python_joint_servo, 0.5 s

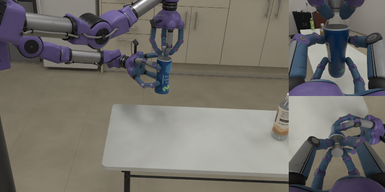R joints 64 -12 44 51 -144 4, 754 -122 315, -4 -2 -100, 47 88 -4, 25, tips 0 -21 179, 23 0 179, 0 24 179, -23 0 179. L joints 34 -10 41 111 -73 52, 745 -115 211, 36 -93 2, -63 -22 75, 82, tips 0 51 179, 51 -1 179, 1 -51 178, -50 1 178. Camera -117 -1163 883, 51 69 -51, 82 -58 4
right.servo_j([1.121, -0.210, 0.764, 0.887, -2.518, 0.067])
right.gripper.move(0.025)
right.move_thumb(0.000, -0.021, 0.179)
right.move_index(0.023, 0.000, 0.179)
right.move_middle(0.000, 0.024, 0.179)
right.move_ring(-0.023, 0.000, 0.179)
left.servo_j([0.600, -0.181, 0.717, 1.932, -1.276, 0.909])
left.gripper.move(0.082)
left.move_thumb(0.000, 0.051, 0.179)
left.move_index(0.051, -0.001, 0.179)
left.move_middle(0.001, -0.051, 0.178)
left.move_ring(-0.050, 0.001, 0.178)

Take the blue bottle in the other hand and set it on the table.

right.servo_j([1.122, -0.210, 0.764, 0.889, -2.521, 0.069])
right.gripper.move(0.052)
right.move_thumb(0.000, -0.038, 0.179)
right.move_index(0.038, 0.000, 0.179)
right.move_middle(0.000, 0.038, 0.179)
right.move_ring(-0.038, 0.000, 0.179)
left.servo_j([0.600, -0.180, 0.716, 1.932, -1.276, 0.911])
left.gripper.move(0.067)
left.move_thumb(0.000, 0.045, 0.178)
left.move_index(0.044, 0.003, 0.177)
left.move_middle(-0.002, -0.044, 0.176)
left.move_ring(-0.045, -0.001, 0.177)
